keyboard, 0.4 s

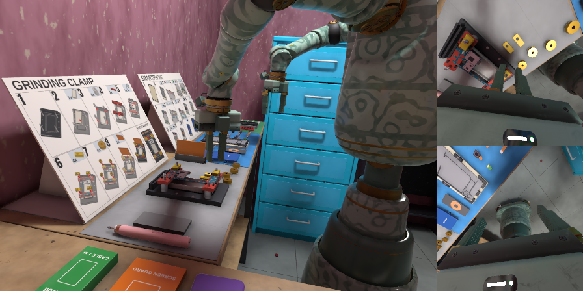R 236 160 1166, 0 100 0, 70 0 71, 110. L 6 230 720, 0 100 0, 93 0 37, 21. Base. Camera 310, 2 27 96, 100 -7 0

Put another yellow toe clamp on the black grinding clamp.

L> a6 f7 w34 q32
